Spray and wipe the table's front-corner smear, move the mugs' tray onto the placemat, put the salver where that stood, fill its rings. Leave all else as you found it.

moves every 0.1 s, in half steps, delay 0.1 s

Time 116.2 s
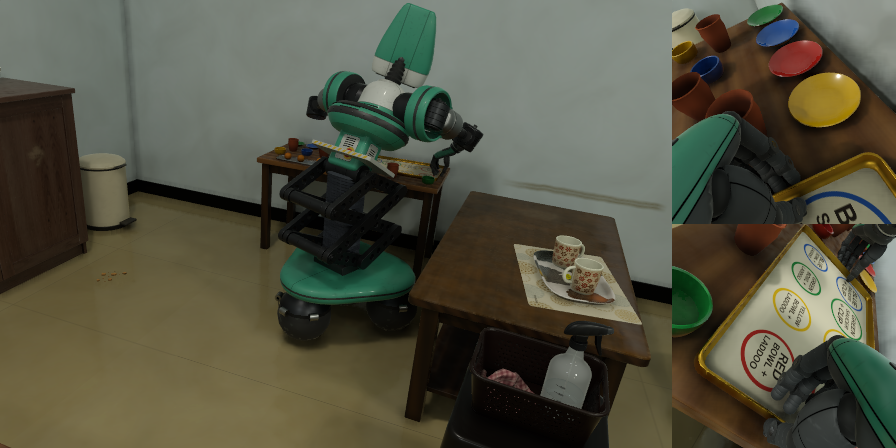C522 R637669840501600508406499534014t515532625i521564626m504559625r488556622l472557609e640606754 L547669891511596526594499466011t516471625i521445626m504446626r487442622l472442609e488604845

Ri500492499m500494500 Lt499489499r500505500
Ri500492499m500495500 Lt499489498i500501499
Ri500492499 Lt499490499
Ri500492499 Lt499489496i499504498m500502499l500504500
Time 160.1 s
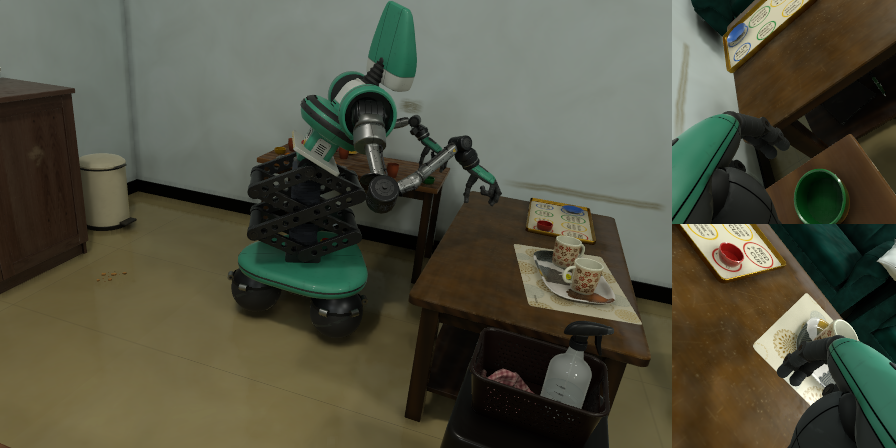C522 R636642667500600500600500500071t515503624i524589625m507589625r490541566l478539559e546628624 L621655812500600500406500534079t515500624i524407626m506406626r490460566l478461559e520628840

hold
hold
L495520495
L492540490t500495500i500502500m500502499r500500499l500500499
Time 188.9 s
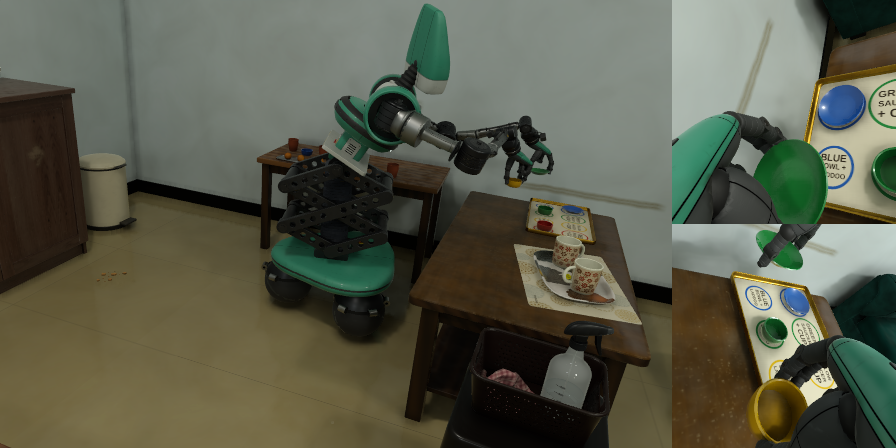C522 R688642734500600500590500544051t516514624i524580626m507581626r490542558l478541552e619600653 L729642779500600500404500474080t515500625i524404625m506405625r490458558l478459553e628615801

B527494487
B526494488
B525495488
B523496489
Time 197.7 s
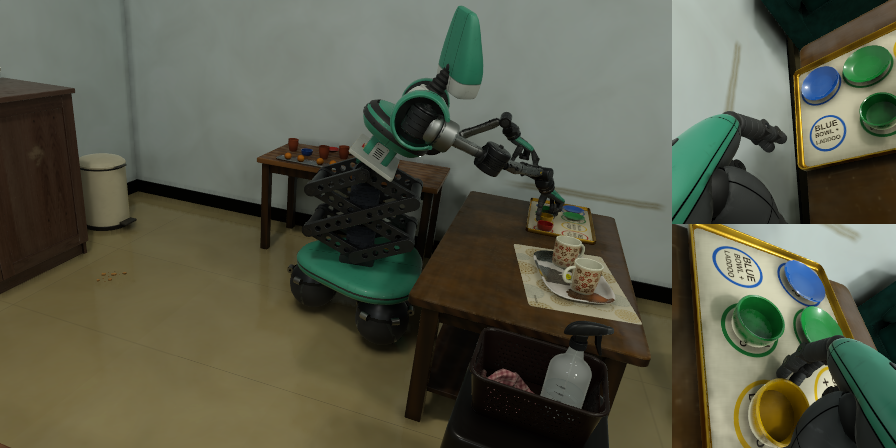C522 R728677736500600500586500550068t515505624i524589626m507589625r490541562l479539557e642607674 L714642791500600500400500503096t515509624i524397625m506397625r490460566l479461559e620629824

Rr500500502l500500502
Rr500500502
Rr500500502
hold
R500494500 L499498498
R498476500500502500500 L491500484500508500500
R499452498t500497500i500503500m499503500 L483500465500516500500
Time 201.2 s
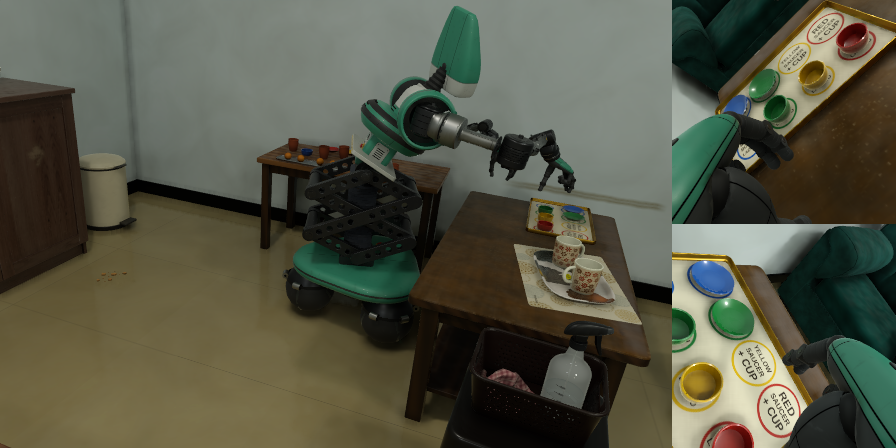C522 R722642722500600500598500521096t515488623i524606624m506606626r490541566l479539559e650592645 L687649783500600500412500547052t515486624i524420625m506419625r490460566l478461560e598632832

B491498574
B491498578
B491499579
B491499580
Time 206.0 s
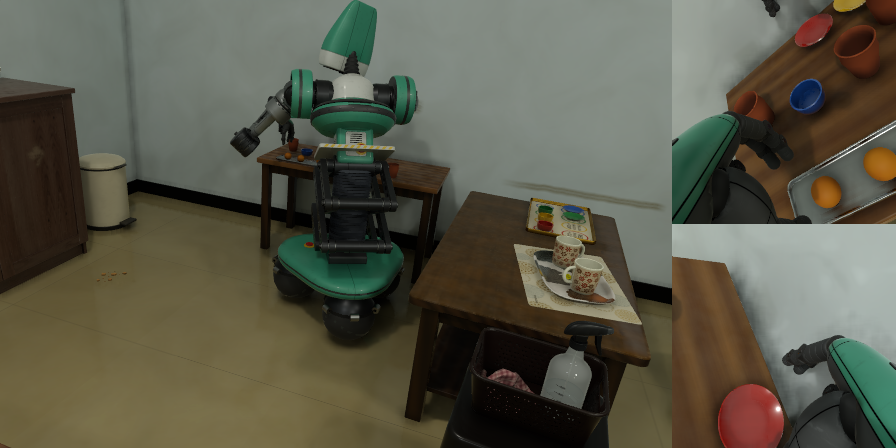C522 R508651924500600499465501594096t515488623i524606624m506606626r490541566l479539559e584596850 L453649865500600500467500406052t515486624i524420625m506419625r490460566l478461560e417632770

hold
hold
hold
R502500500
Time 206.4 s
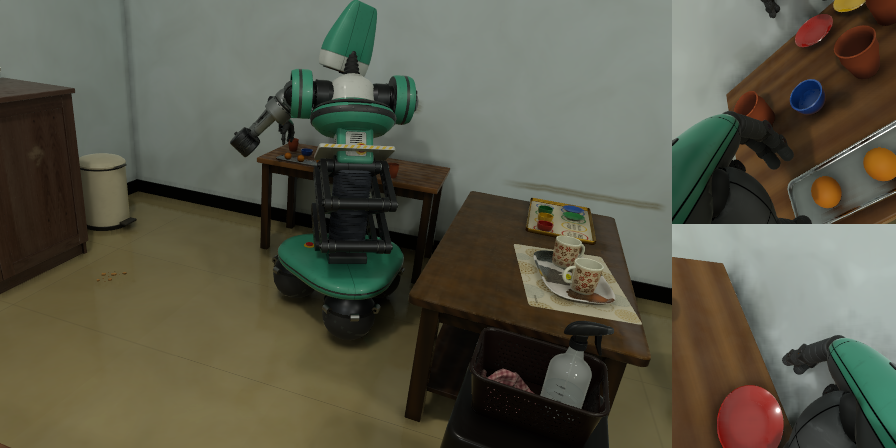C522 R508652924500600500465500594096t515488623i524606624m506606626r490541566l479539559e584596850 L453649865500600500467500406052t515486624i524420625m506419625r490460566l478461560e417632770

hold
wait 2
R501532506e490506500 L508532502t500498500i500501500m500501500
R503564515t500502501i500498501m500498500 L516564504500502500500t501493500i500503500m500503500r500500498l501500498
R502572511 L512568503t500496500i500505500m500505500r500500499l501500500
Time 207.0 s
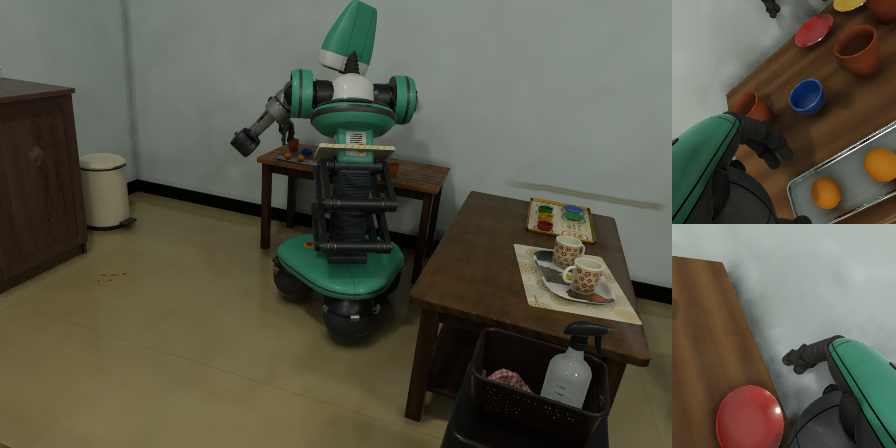C522 R508655925500600500465500594096t515488623i524606624m506606626r490541566l479539559e583597850 L454652866500600500466500406052t515486624i524420625m506419625r490460566l478461560e418632769

R499560504t500505502i500498501 L504552501t500495500i500505500m500505500
R500544500t500501501i500498501 L502540499i500505500m500505500r500500501l500500501
R500532498t500505501i500496501m500497500r500500499l500500499 L500530500i500501500m500501500
R500518500t500502500i500499500m500498500r499500500l500499500 L500516500t500494499i500503500m500502500r500499498l500500498
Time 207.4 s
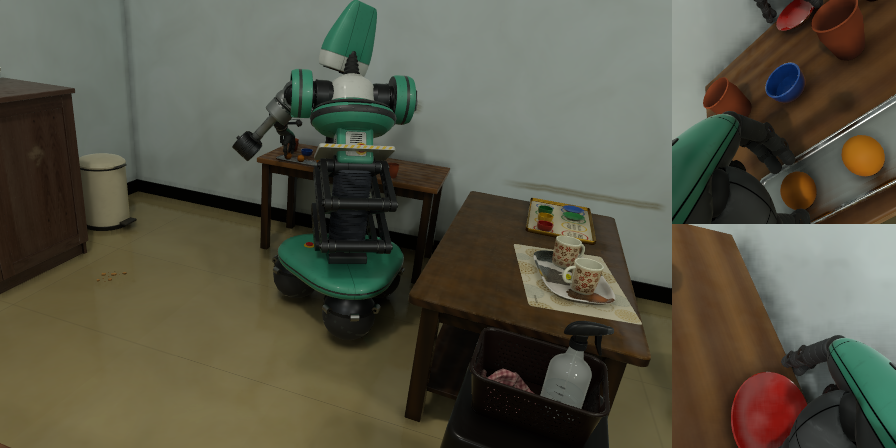C522 R508668926500600500465500594096t515491624i524603625m506604626r490541566l479539559e579602848 L455664866500600500466500406040t515480624i524426625m506425625r490460566l479461559e421635766

Rt500503501m500499500 L500506498t500499500i500501500m500501500r500499500l500501500
Rt500506501i500499500m500498500r500500499l501500499 Lt500495499i500504499m500503499r500500499l500500499
Rr500500497l501500497 Lt500499500i500503500m500502500r500500501l500500501
Rt500505501i500497501m500497500 Lt500494500i500508500m500507500
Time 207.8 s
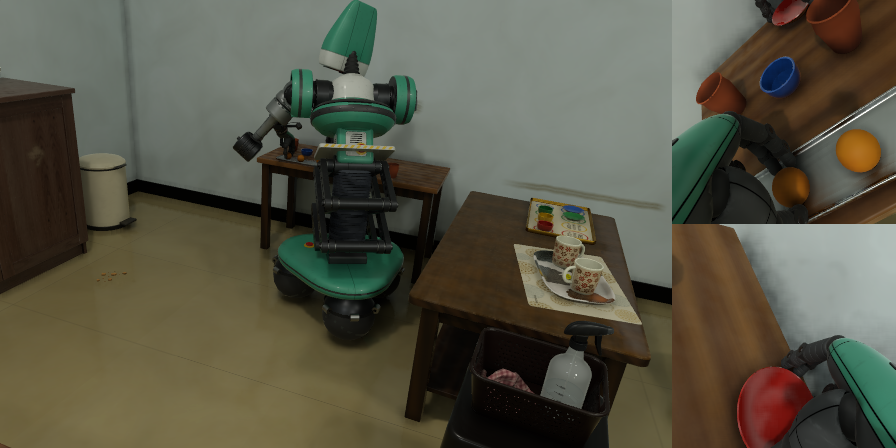C522 R508671926500600501465499594091t515495625i524601625m506602625r490540565l479539559e579603848 L455667866500600500466500406034t515477624i524428625m506427625r490459565l479461559e421635766

R500500498t500504501i500497501m500496501r500500497l501500497 L500498500t500502501i500499501m500511501
Rt500504500r500500497 Lt500501500i500501500m500502500
Rm500497500l501501498 Lt501494499i499501499m500498499r500500499l500500499
Rt500503500i500498500r500500497l500501498 Lr500500497l500500497
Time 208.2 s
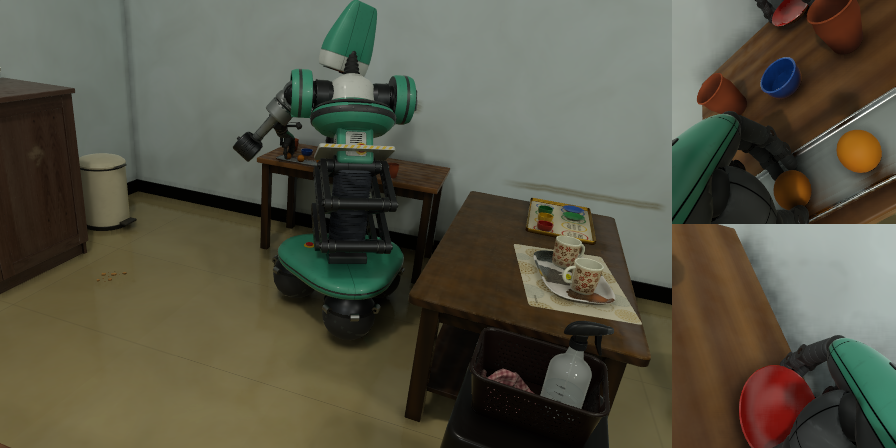C522 R508671926500600501465499594085t515499626i524599626m506600626r490540561l479539556e579603848 L455666866500600500466500406032t515479625i524430626m506433626r490459566l479461559e421635766

Ri500497500r500501498 Lt500493499i500503500m500500499
Rt500503500i500496500m500497500r500501498l500501498 Lr500500497l501500497
Rt500504500 Lt500496499i500504499r500499498l501499498
Rr500501499l500501499 Li499504499m500503500r500499498
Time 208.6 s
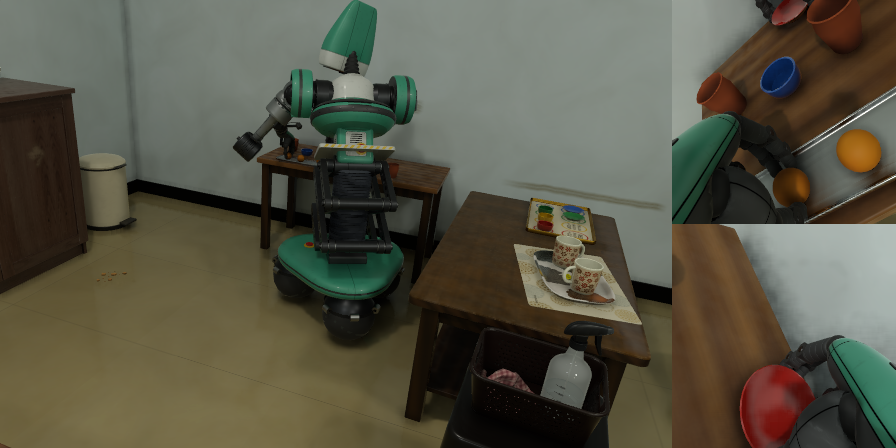C522 R508671926500600501465500594083t515500625i524598626m506599625r490541559l479540554e579603848 L455667866500600500466500406030t515475624i524430626m506430625r490459563l478461557e421635766

Rt500505500m500497500 Lt500495499l500499499
R500496500i499497500r500501499 L500496500m500502500r499500498
R500480500 L500478500l500500499
R502456499t500505500i500494500m500498500 L503454503t501494499
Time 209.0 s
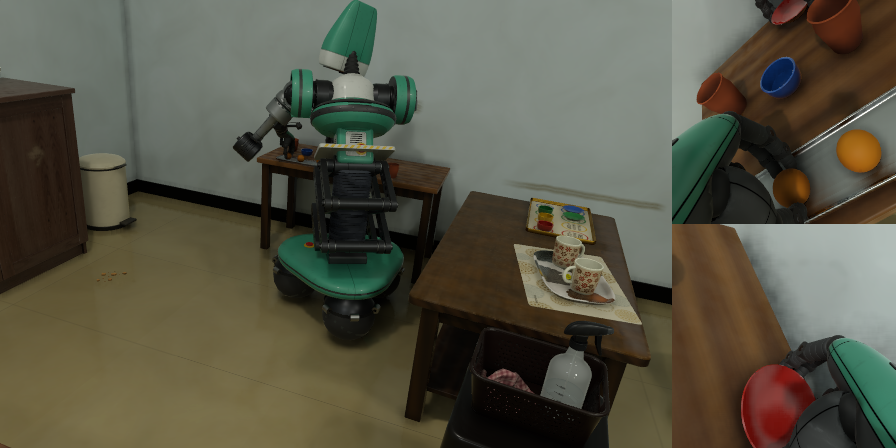C522 R508671926500600500465500594080t515502625i524597626m506597625r490542558l479541552e579603848 L455666866500600500466500406029t515475624i524431625m506431625r490459561l479460555e421635766

R507428497e527466508 L508432510l500500499
R512412494t500506500m500497500e533458510 L516420520500498500500i500504499r500499499
R519410490498498500500e540462505 L531432536
R528416486t501507501e547466501 L545454552500498500500t501493499m500502499
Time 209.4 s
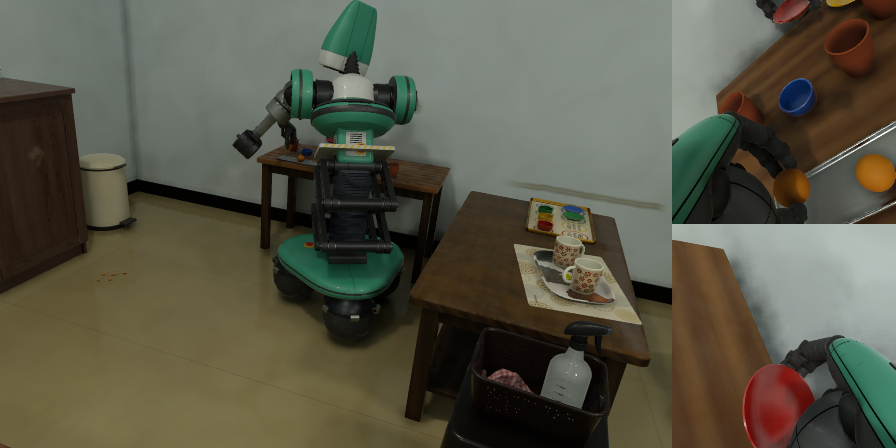C522 R509659926500600501465499594079t515502625i524596625m506596625r490542557l479541552e584597849 L456656868500600500466500406029t515475624i523431626m506431625r490459559l478460554e420634772

R547436476500498500500e563474494 L553476564
R563454466500498500500e580482484 L558492569r500500499
R575474460e586490475 L560498569502498500500l500499499
R580490457498498500500e586496467 L557498571
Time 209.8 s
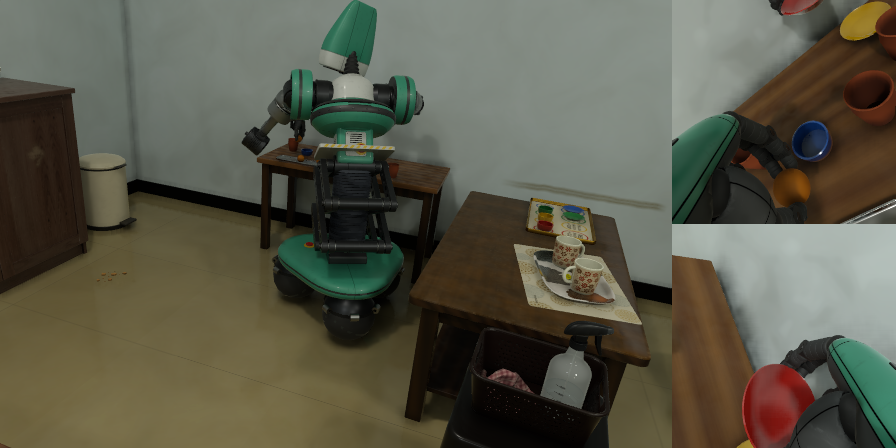C522 R519643920500600501464499593078t515502625i524596625m506595625r490542557l479541552e598592848 L468647881500600499467499406029t515475624i524431625m506431625r490458559l478460554e427634790

R580500455e583498460 L557500571502498500500r500499499
R578500457498498500500e578496457 L556500569
R566500464e562494461 L548500556502498500500
R550500473 L536500541
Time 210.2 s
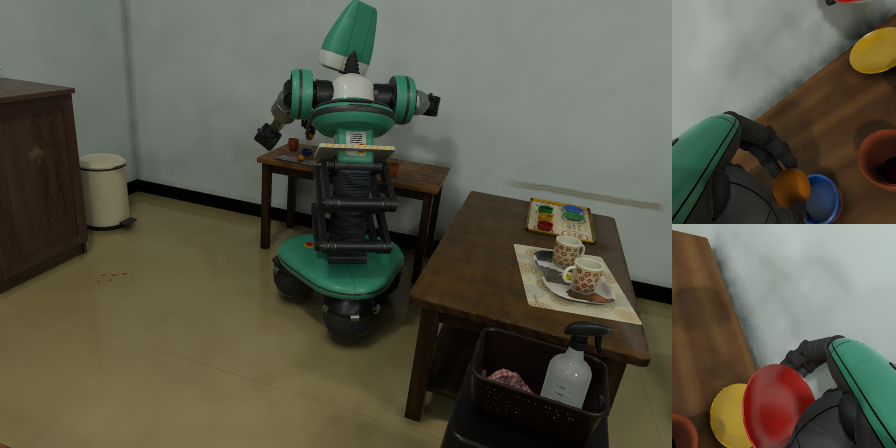C522 R536641911500600501463500593078t515502625i524596625m506595625r490542557l479541552e616591840 L481647897500600499468499405029t515475624i524431625m506431625r490457558l478459553e438632805

R526500486 L517500523
R509500496
hold
hold
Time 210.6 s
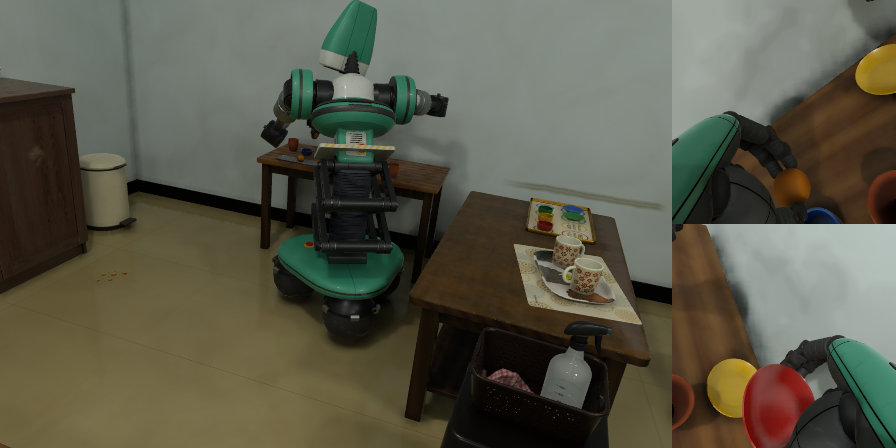C522 R543642907500600500463500593078t515502625i524596625m506595625r490542557l479541552e622590836 L486647903500600500469500405029t515475624i524431625m506431625r490457558l478459553e443630810

Ri499495501
B500500497
B500499491
B500498484
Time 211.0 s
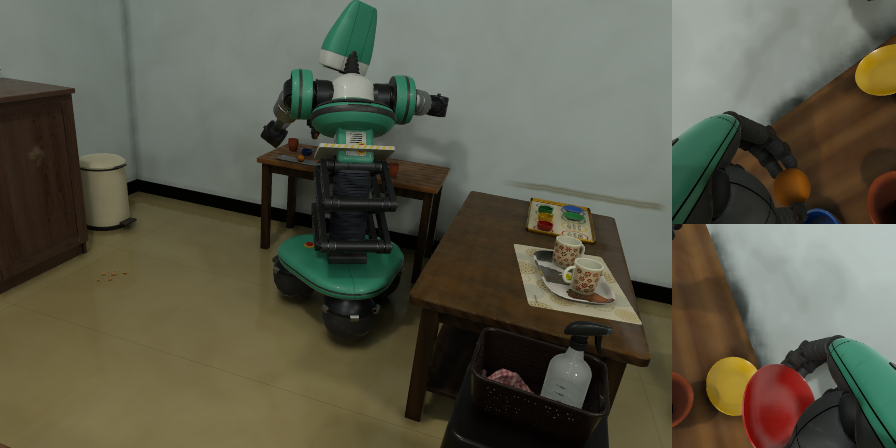C522 R544642907501600500463500593078t515502625i524596625m506595625r490542557l479541552e622590835 L487647903500600500468500405029t515475624i524431625m506431625r490457558l478459553e443630810

B500497477
B499497470
B499497464
B499496458
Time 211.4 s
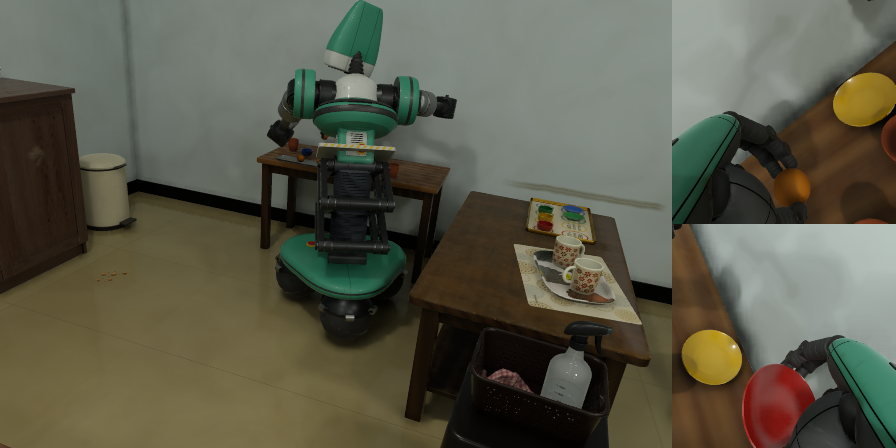C522 R559642905500600500471500596078t515502625i524596625m506595625r490542557l479541552e630590829 L501647905500600500461500408029t515475624i524431625m506431625r490457558l478459553e449630815

B500495453
B500494447
B499494442
B499493437
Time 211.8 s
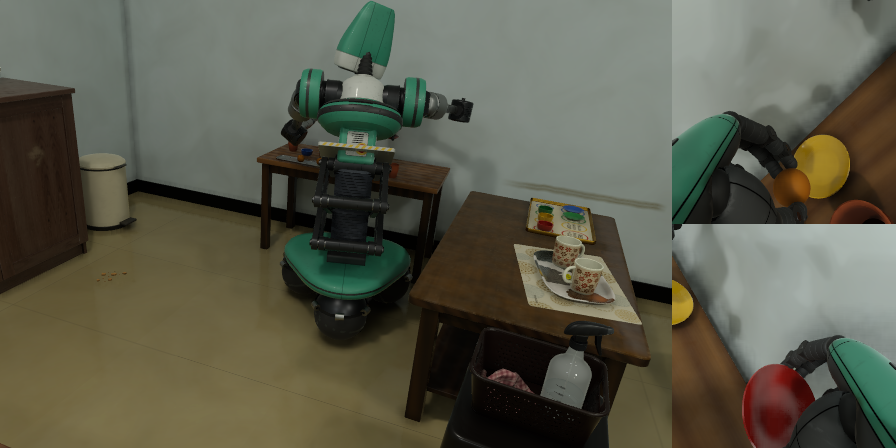C522 R586642899500600500485500599078t515502625i524596625m506595625r490542557l479541552e644590813 L529647908500600500447500415029t515475624i524431625m506431625r490457558l478459553e464630826

B499493433
B499493429
B498492426
L500498498 B498492423
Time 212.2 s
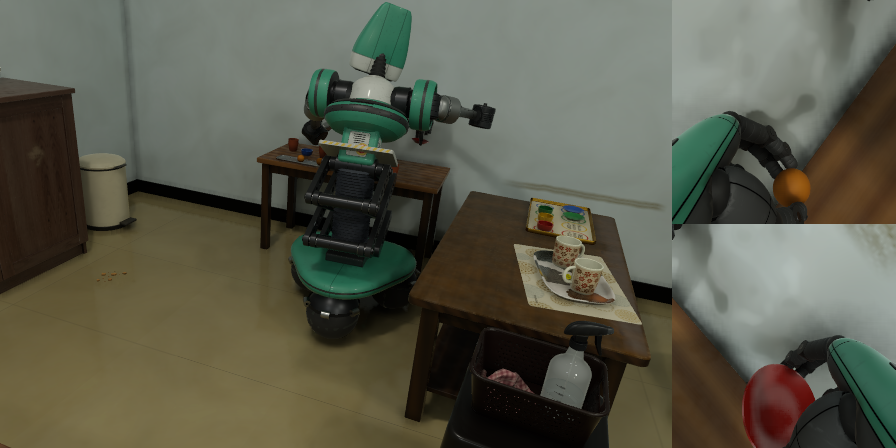C522 R622642883500600499506500600078t515502625i524596625m506595625r490542557l479541552e661590788 L569647903500600500431500428029t515475624i524431625m506431625r490457558l478459553e486630837

B498492421
B499492418
R498498500 B499491417
B499491416
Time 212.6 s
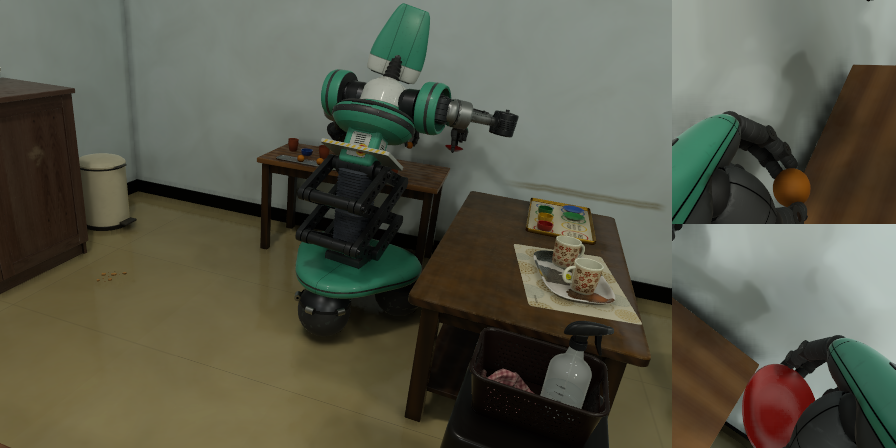C522 R659642855500600500531500595078t515502625i524596625m506595625r490542557l479541552e673590754 L612647887500600500415500447029t515475624i524431625m506431625r490457558l478459553e516630843

B498491416
B498492417
B498492418
B499492419
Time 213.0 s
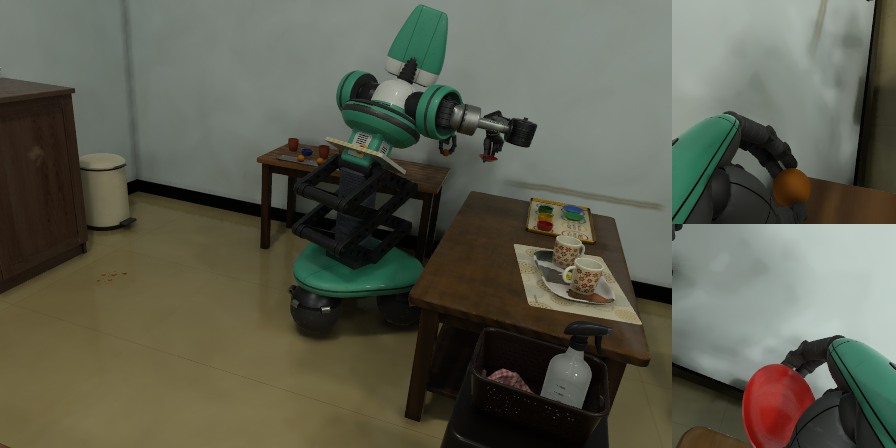C522 R689642817500600500554500584078t515502625i524596625m506595625r490542557l479541552e677590716 L652647860500600500405500470029t515475624i524431625m506431625r490457558l478459553e548630842

B499491420
B499492423
B499492426
B499493429
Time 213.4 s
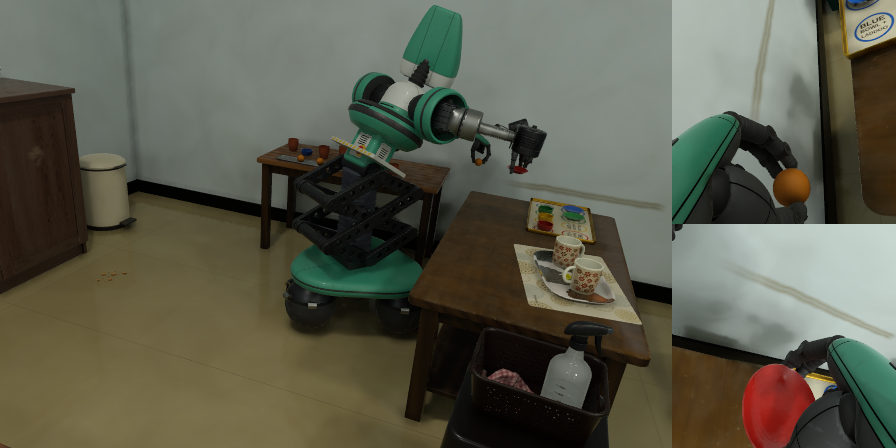C522 R708642775500600500572500569078t515502625i524596625m506595625r490542557l479541552e672590680 L682647827500600500400500494029t515475624i524431625m506431625r490457558l478459553e577630833

B499493433
B499493438
B499494443
B499495448
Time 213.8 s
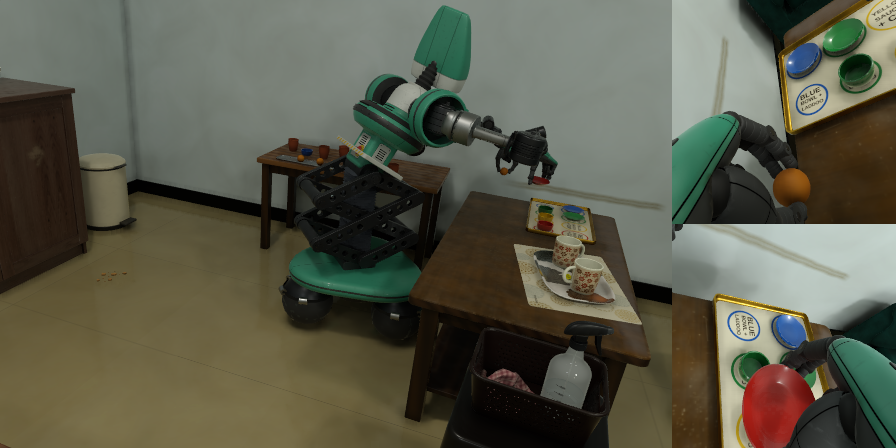C522 R716642738500600500585500553078t515502625i524596625m506595625r490542557l479541552e661590651 L701647794500600500401500514029t515475624i524431625m506431625r490457558l478459553e599630821

B499495453
B499496459
B499496465
B500497471
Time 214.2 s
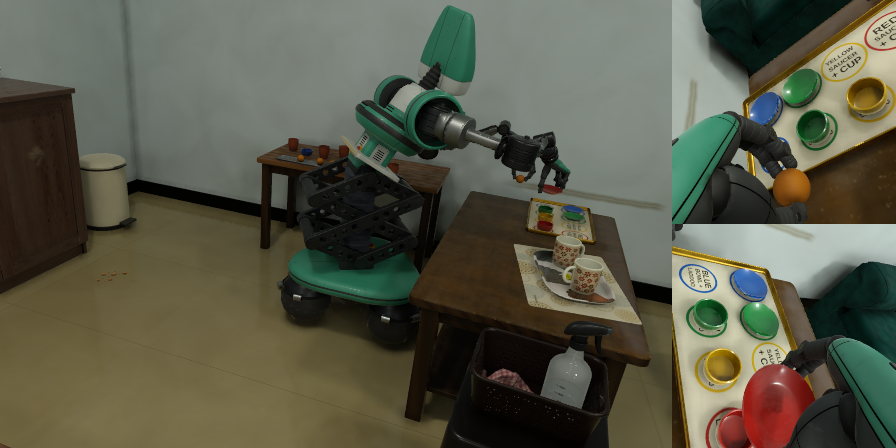C522 R716642712500600500591500541078t515502625i524596625m506595625r490542557l479541552e649590632 L709647769500600500404500527029t515475624i524431625m506431625r490457558l478459553e613630810

B500498478
B500499485
Lt501492498 B500499491
hold
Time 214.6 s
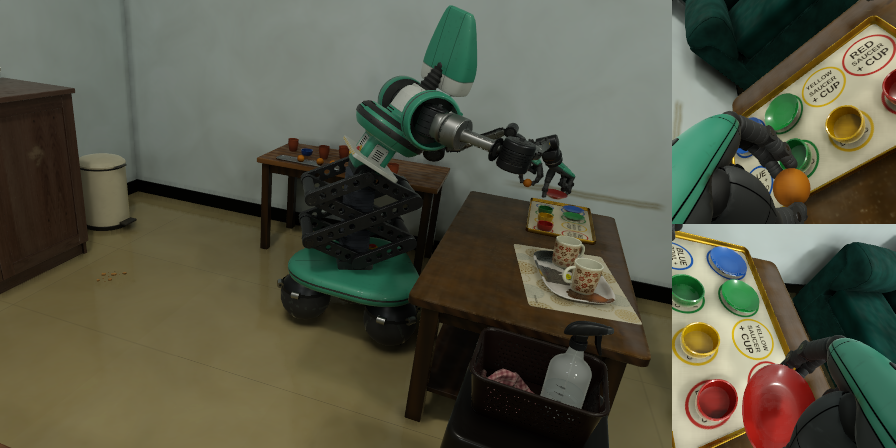C522 R715642701500600500593500536078t515502625i524596625m506595625r490542557l479541552e643590624 L712647758500600500406500533029t515475624i524431625m506431625r490457558l478459553e619630803

hold
hold
R524498502t499507500i499494501m501499500 L524498502
R553498500 L551498500
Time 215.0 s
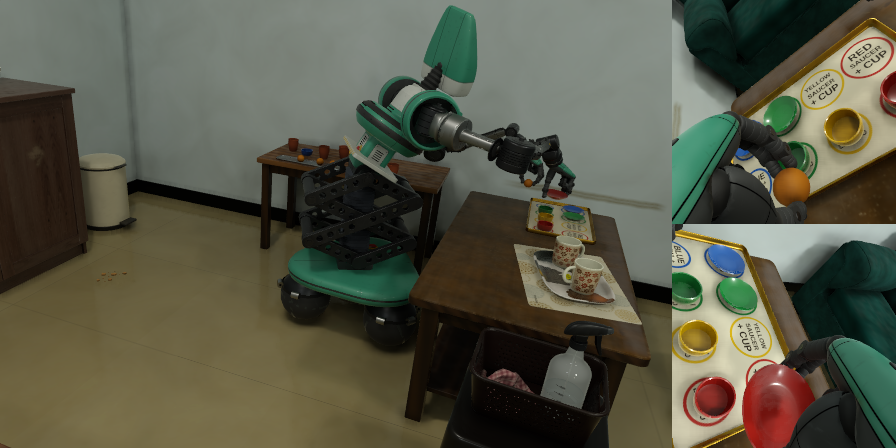C522 R716642701500600499594500535078t515502625i524596625m506595625r490542557l479541552e642590623 L712647758500600500406500533029t515474624i524431625m506431625r490457558l478459553e620630803

R580502502 L578502500
R594510503 L592512501500502500500e556446470
R590530502500502498500 L582538503e547450476
R578556502500502498500 L561566504e529470474
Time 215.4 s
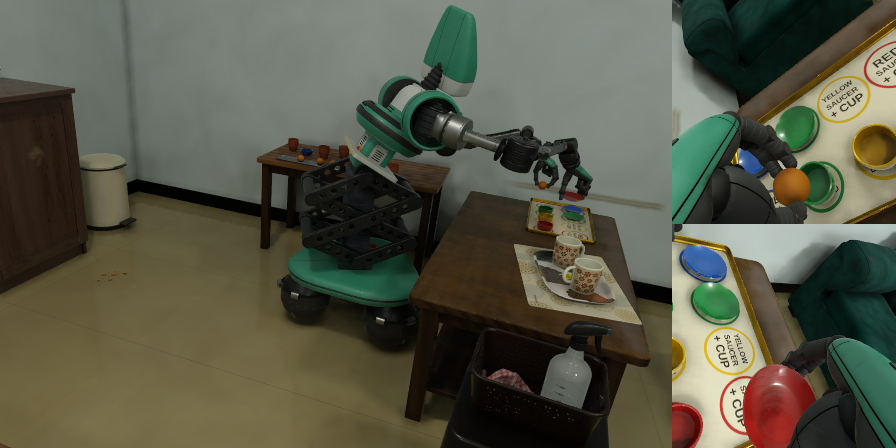C522 R731643701499600499594501535078t514502624i523596625m507595625r490542557l479541552e648591633 L727649758499600500406499534028t515474624i524431625m506431625r490457558l478459553e630622797

R551584500t502507501 L536572502
R529596501500502498500 L520558501
R514584501e503530531 L508532500
R508562500
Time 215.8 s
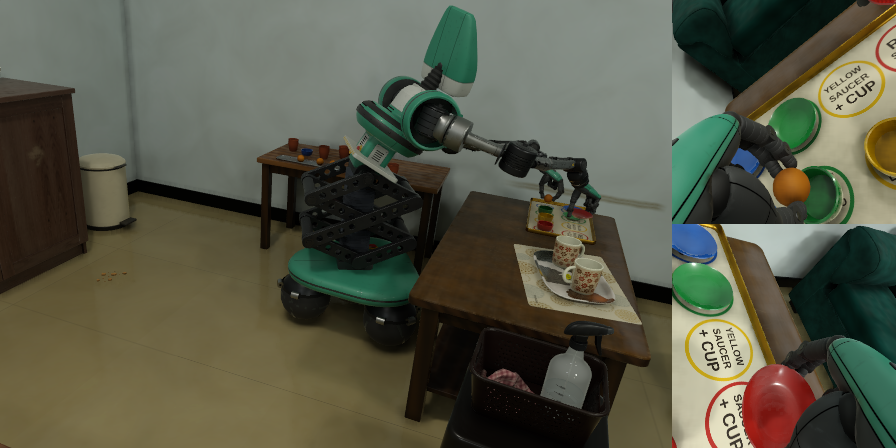C522 R744662701499600500594501534078t515502625i523596625m507595625r490542557l479541552e652598644 L737664758499600500406499534028t515474624i524431625m506431625r490457558l478459553e634618791

R502534499 L498498500500500498500
hold
hold
hold
hold
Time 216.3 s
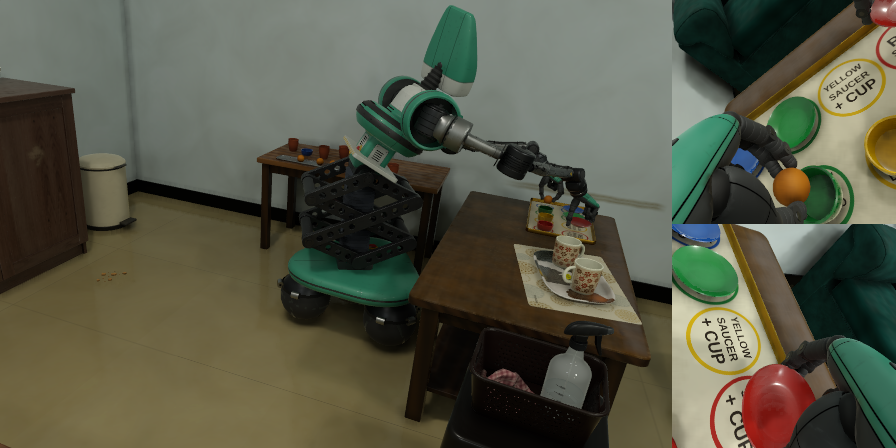C522 R745668701500600500594500534078t516502625i523596625m507595625r490542557l479541552e653601648 L737664758500600500406500534028t515474624i524431625m506431625r490457558l478459553e634618791

R499516504 L497510497
R499534504 L495522495
R497542503 L495528495
R500538500 L499526498
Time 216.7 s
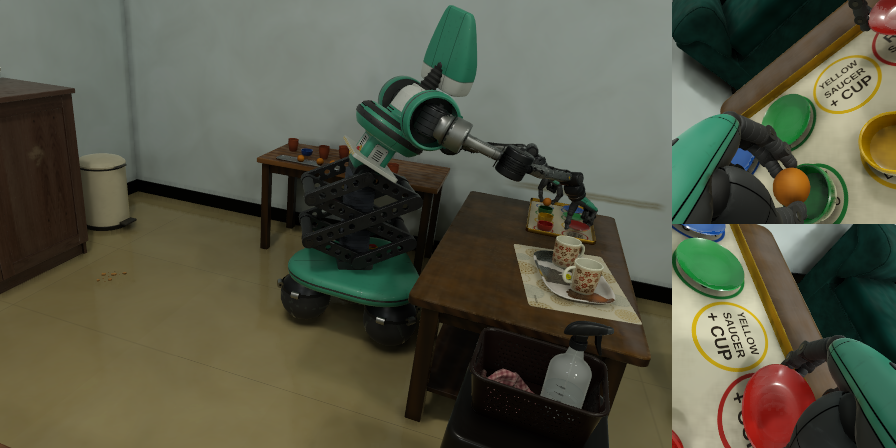C522 R744673702500600500594501534078t516502625i523596625m507595625r490542557l479541552e652603649 L736667757500600500406500534028t515474624i524431625m506431625r490457558l478459553e634619791

R500530502 L498520500
R500520500t500505500i500496501m499499500 L498514500t501495499
R500510500t500502500i500499500m500499500 L500506500t500498500i500501500m500501500
Rt500499500i500501500m500501500 L502500500t500501500i500499500m500499500
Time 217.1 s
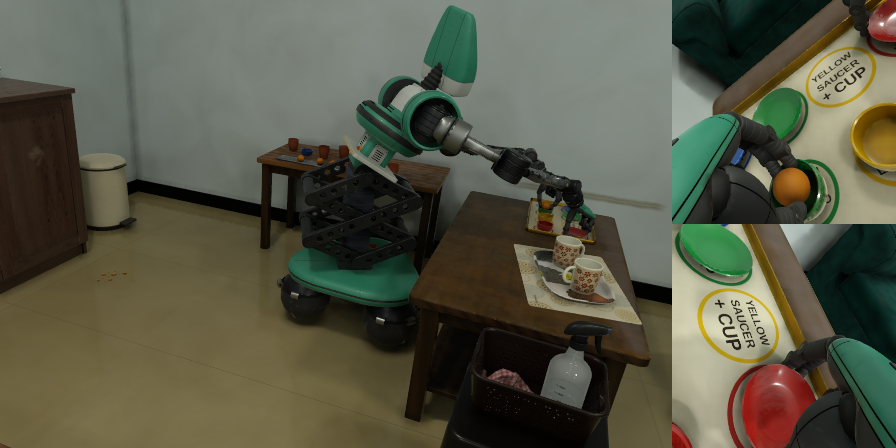C522 R745679702500600500594500534079t516502625i524596625m506595625r490542557l479541552e652606652 L736671757500600500406500534029t515474624i524431625m506431625r490457558l478459553e633620790

Rt500499500i500501500m500502500 Lt500501500i500498500m500498500
Rt500498500i500502500m500503500 Lt500502500i500498500m500498500
Rt500498500i500502500m500503500 Lt500503500i500498500m500498500r500501502l500501501
Lt500503500r500502504
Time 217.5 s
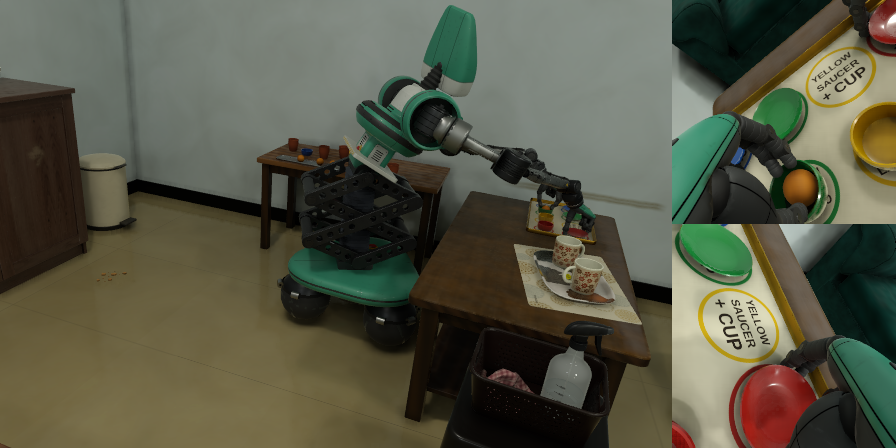C522 R745679702500600500594500534083t515500625i524599625m506596624r490542557l479541552e652606652 L737671757500600500406500534033t515476624i524429626m506429625r490457558l478459553e633619789

Ri499500500m501503500 Lr500500504l501502503
Rt500499500m501504501 Li500499500m500499500r500500504l501501503
R500500500t500494500i500504500m500508501r500499502l500499502 Lt500501500
R501500502t500493500i501504500m500508501r500499504l501498503 L502496500t500503500i500498500m500498500r500500502l500500502
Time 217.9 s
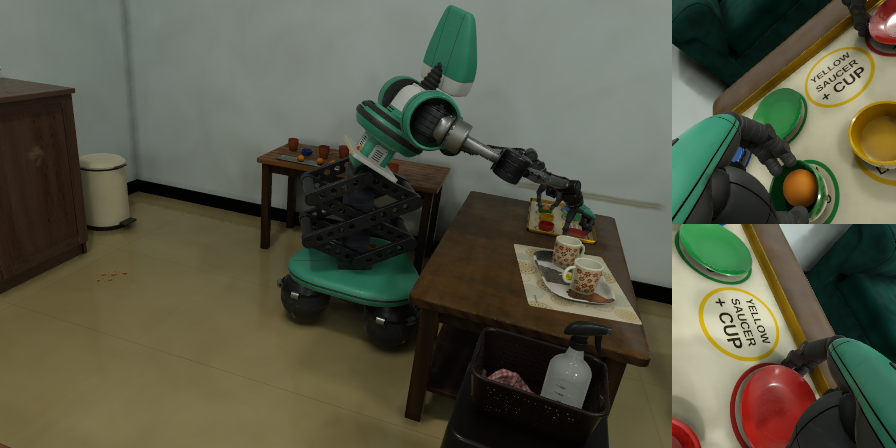C522 R745679702500600500594500534085t515498625i523599625m507598624r490542557l479541552e652606652 L737671757500600500406500534036t515478624i524428626m506428625r490458562l478461555e633619789

Rm500507500l500498506 L502490500t500504500i500497500m500497500r500500502l500500502
R500500500m500504500 L500486498
Rr500500502 L500488500r500501501l500500502
Rl501500502 L500494500r500501501
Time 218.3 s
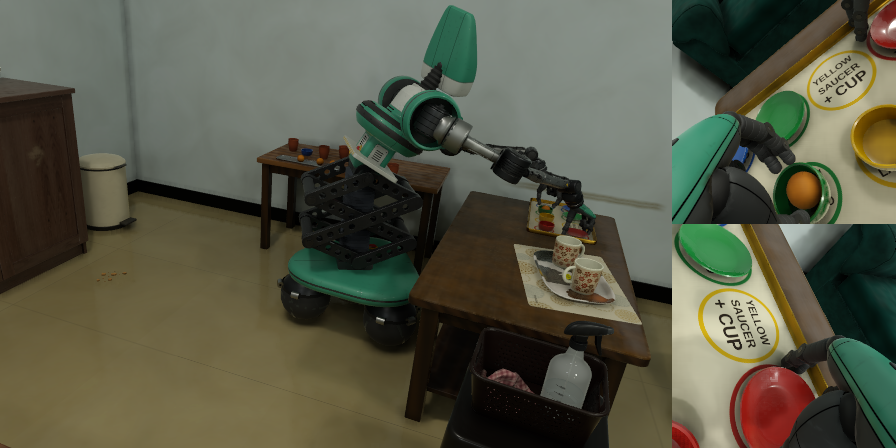C522 R745679702500600500594500534096t515492624i524603625m507606625r490541562l478539558e652606653 L737669757500600500406500534043t515482624i524424626m506424625r490459565l478461558e634619790

Rm499500501r500500502l501500501 Ll501500501
Rm499499501r500500502
Rm499498500
Rm500498500r500500502
Rm500497500
Rm500497500r500499501 L500500498
Rm500496500
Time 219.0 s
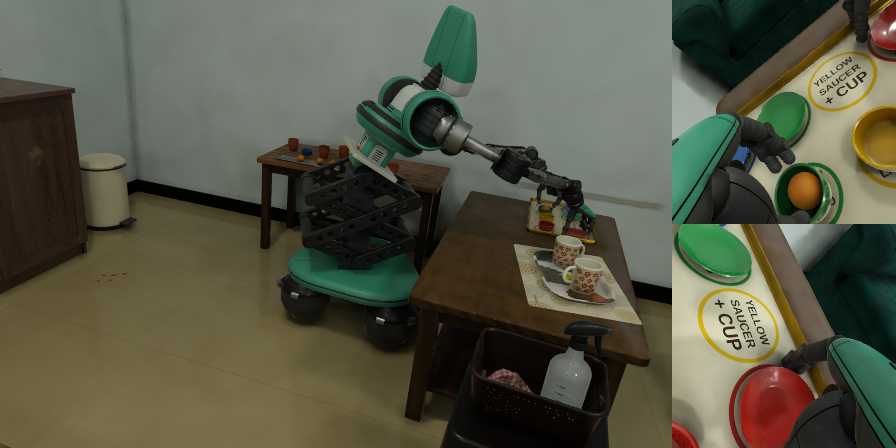C522 R745679702500600500594500534096t515491624i524603625m506606625r490541565l479539559e652606653 L737669757500600500406500534043t515482624i524424626m506424625r490459566l479461559e634619790

hold
Rm500497500
hold
R498486500t500501500i500498500m500496500 L500486502t500501500i499499500m500499500
R498462501500498500500m500496501 L500462502500498500500
R495430503500496500500t500506500i500494500m500494500e503468470 L497432505500492500500t500505500i500495500m500495500
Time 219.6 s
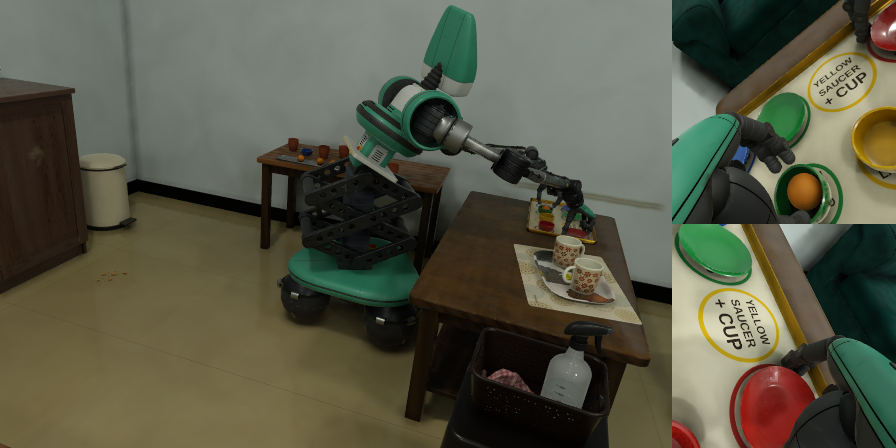C522 R745678702500600500594500534095t515492624i524602625m506602625r490540566l479539559e652605652 L737668757500600500406500534044t515482624i524424626m506424625r490459566l479461559e634619790

R489406504500492500500t500506500i500495500m500494500e503458460 L494406509500482500500t500509500i500491500m500491500
R475398509500490500500t500510500i500490500m500490500e498458454 L491398521500474500500t500505500i500496500m500496500
R459404515502488500500t500512500i500488500m500488500e492462453 L486406536500472500500t500507500i500493500m500493500
R441426525502486500500t500513500i500488500m500488500 L481434547500474500500t500509500i500491500m500491500
